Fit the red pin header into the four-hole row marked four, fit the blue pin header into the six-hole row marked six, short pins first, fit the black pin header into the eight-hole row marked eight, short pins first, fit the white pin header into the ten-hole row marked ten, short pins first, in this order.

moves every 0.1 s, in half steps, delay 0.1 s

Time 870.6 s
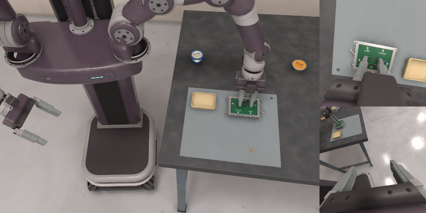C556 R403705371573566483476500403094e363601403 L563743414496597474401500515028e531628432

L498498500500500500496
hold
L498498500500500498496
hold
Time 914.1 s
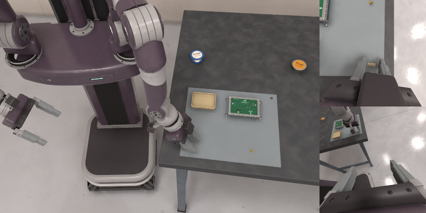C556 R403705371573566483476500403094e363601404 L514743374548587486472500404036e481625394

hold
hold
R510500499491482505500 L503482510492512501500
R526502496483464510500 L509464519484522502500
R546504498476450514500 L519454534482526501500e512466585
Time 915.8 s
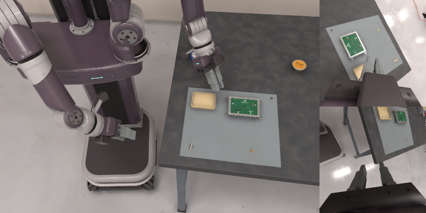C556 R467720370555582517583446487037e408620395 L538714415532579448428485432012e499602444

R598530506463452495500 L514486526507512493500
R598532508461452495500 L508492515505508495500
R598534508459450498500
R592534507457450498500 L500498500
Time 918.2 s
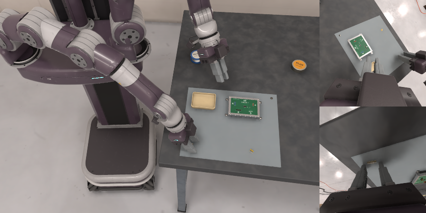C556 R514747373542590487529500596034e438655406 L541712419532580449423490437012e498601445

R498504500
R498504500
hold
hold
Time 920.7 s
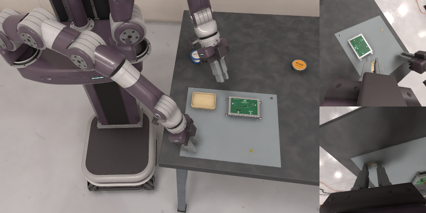C556 R514746373542590488528500596025e438654406 L541712419532580449423490437012e498601445

R501462506510508499500 L495494493495500497500
R503466510522518497500 L494492487495498497500
R508472513534532495500 L494494483495498497500
R513474520548544495500 L493502481495500497500
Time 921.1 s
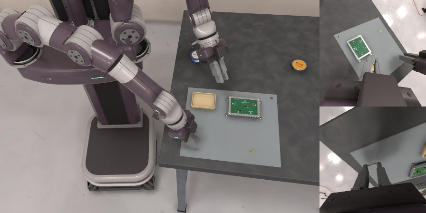C556 R515739375543590494539488591025e437650405 L540711417534578447424490436012e497601445

R517476532558554496500 L493508481495500497500
R524478543564562499500 L493514481
R530482554569566500500 L492520485498500498500
R533488562569568502500 L492522489497500496500
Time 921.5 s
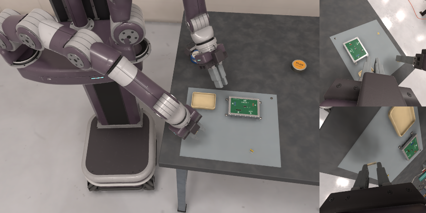C556 R520734383546588515571454553025e438653403 L539714413535576445423490437012e499605443

R534494566572568506500 L493522491
R534500568572568508500 L493522493498500498500
R534504566572566508500 L495522497
R529506561570562508500 L493520497
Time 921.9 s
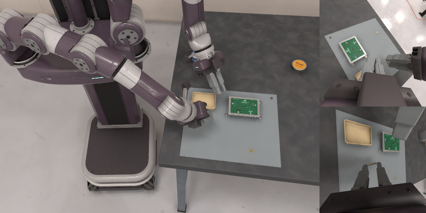C556 R528734397554577533584449482025e440659405 L538720411537574444423490437012e502610443

R524508553568558511500 L495518497
R516510542564552509500 L496516499498500498500
R510508531560546508500 L496514499
R505508520551538505500 L496512499
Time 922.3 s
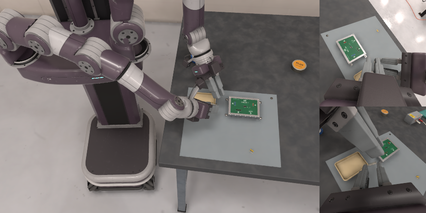C556 R533736407566562543567478429025e441664407 L538724410537573443423490437012e505614443

R500506512539528503500 L496510499
R499502504521516503500 L498508500
R498500500506506501500 L498506500
L498506500
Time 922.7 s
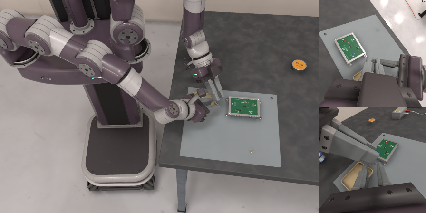C556 R534737409572554544553499415025e441666407 L537727410537573443423490437012e506616443

L498504500
hold
hold
Le523502503
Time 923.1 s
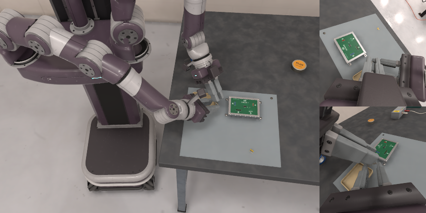C556 R534737409572554544553499415025e441666407 L537728410537573443423490437012e507616443

hold
R496498503
hold
hold
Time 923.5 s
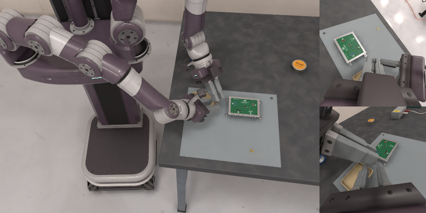C556 R534737410572554544553499415025e440665407 L537728410537573443423490437012e508616443

hold
L496506499
L496514499
L496516499
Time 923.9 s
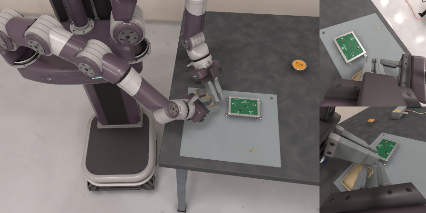C556 R534737410572554544553499415025e440665407 L537729410537573443423490437012e509618443

L496512499
hold
L498500500
Le513502504
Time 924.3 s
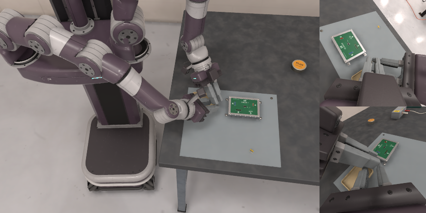C556 R534737410572554544553499415025e440665407 L537731409537573443423490437012e510620443

L498498500500500500488
hold
hold
hold
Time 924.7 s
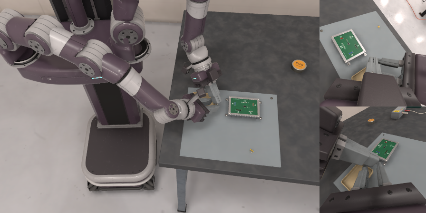C556 R534737410572554544553499415025e440665407 L537731409537573443423490437000e511620443

hold
hold
R496498501500498500515
hold
hold
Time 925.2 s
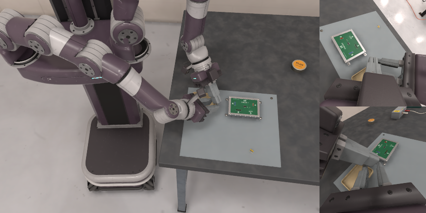C556 R533737410572554545554499416040e440665407 L537731409537573443423489437000e511620443

hold
R491494495
R480486487
R468476474
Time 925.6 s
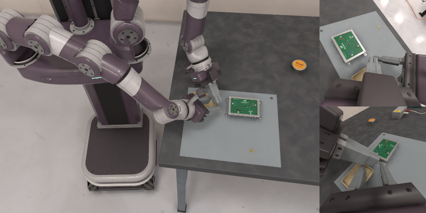C556 R532736409572554545554499416040e440663406 L537731409537573443423489437000e511620443

R458470461
R455468452500500500500 L502498502500492500500
R454472448 L510500503502480498500
R457474452 L519500505504472497500
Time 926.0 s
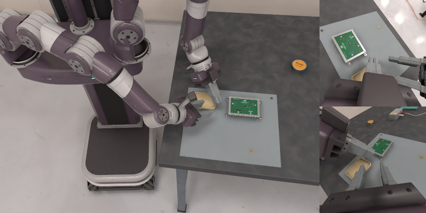C556 R524730400572553544553498415040e435654399 L538731410540573445426490433000e510620441

R464476457 L532500510504468497500
R471482464 L542504512504466497500
R478486471 L553506515504466497500
R486490484 L557506516506468499500
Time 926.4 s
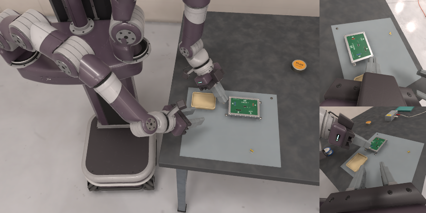C556 R516726390572553544553499415040e431650395 L546732412553574458444493417000e509621436

R493496493 L557508516506468499500
L557508514504468497500
L553510515506468497500
L544512514506468497500
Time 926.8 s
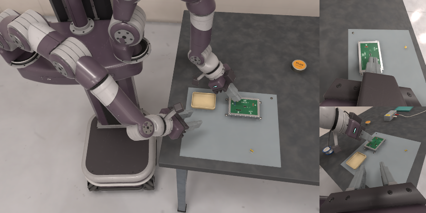C556 R515726389572554544553499415040e431650394 L559735415562574474466496406000e512624431

L534514511506470497500
L521514507504476497500
L511512505502488498500
L505510503
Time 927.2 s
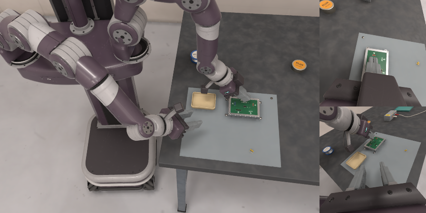C556 R515726389572554544553499415040e431650394 L566738416566574489485499401000e514628426

hold
hold
hold
L498500500502498500500
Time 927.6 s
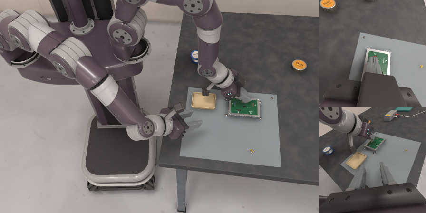C556 R515726389572554545553499415040e431650394 L566739417567574489485499401000e514629426

L498502502
L498502502
L498504502
hold
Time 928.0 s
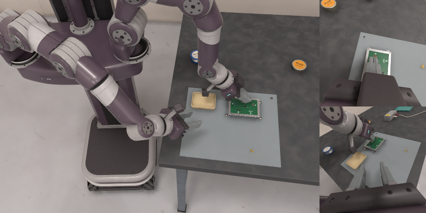C556 R515726389572554545553499415040e431650394 L566740417567574491486500401000e515630426

L498502500
hold
hold
hold
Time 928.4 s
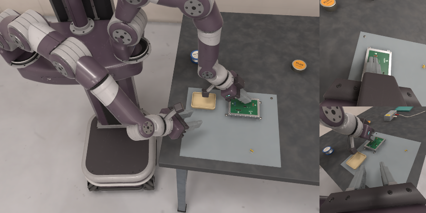C556 R515726389572554545553499415040e431650394 L566741417567574491486500401000e515630425

L498500500
L498502500
hold
hold
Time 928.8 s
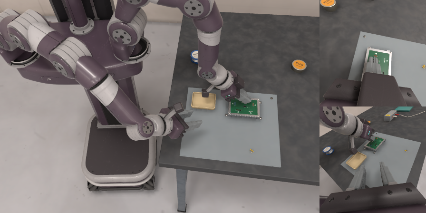C556 R515725389572554544553499415040e431650394 L566741417567574491486500401000e515630425

L498500500500500500514
L498496500
L498488500
R496496503 L498482502
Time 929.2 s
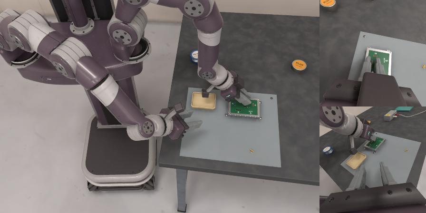C556 R515726389572554545553499415040e431650394 L566741417567574491486500401014e515630425

L496474503
L492466503
L486462502
R498498500 L484458502500500500540
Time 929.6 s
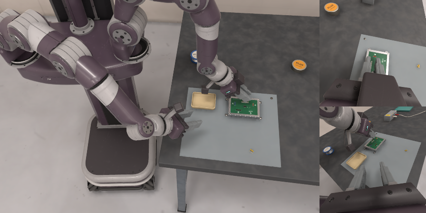C556 R515725389572554545553499415040e430650394 L565734417567574491486500401014e511623426

L482460503500500500540
L482468503500500500532
L484474502
L488480504
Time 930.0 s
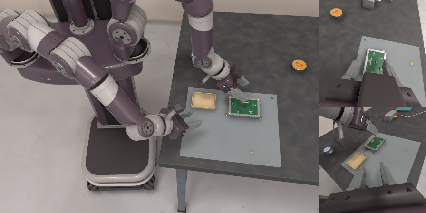C556 R515725389572554545553499415040e431650394 L561727417567574491486500401060e506617427

L492490503
hold
L498498500
hold
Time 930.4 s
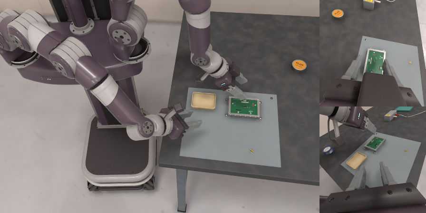C556 R515725389572554545553499415040e431650394 L560725418567574491486500401060e505616428

hold
hold
hold
hold
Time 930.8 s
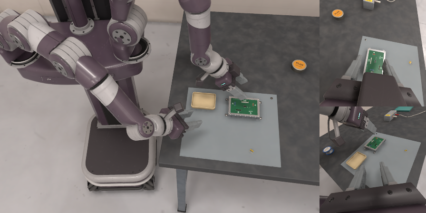C556 R515725389572554545553499415040e431650394 L560725417567574491486500401060e505615428

hold
hold
hold
hold
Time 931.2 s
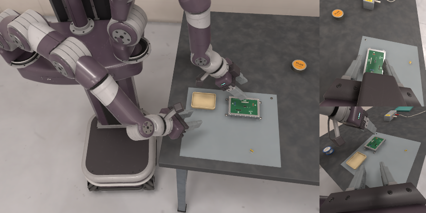C556 R515725389572554545553499415040e431650394 L560725417567574491486500401060e505615428

done
